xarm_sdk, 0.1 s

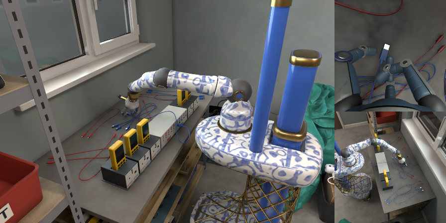R 761 -117 776, 41 -29 -86, -39 -91 11, 27, tips 0 -40 138, -18 -10 95, -4 2 144. Base. Camera -118 975 1501, 43 -77 -47, -88 -47 -4
arm.set_servo_cartesian([761.1, -117.3, 775.7, 172.4, -29.3, -19.4])
arm.set_gripper_position(160)
arm.move_thumb(0.0, -39.8, 137.9)
arm.move_index(-17.8, -10.0, 95.3)
arm.move_middle(-3.6, 1.9, 144.0)
base.move(0.0, 0.0, 0.0)

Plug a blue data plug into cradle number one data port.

arm.set_servo_cartesian([761.1, -117.3, 775.7, 172.4, -29.3, -18.4])
arm.set_gripper_position(159)
arm.move_thumb(0.0, -39.9, 137.9)
arm.move_index(-17.7, -10.0, 95.4)
arm.move_middle(-3.8, 2.3, 144.0)
base.move(0.1, -0.1, 0.0)
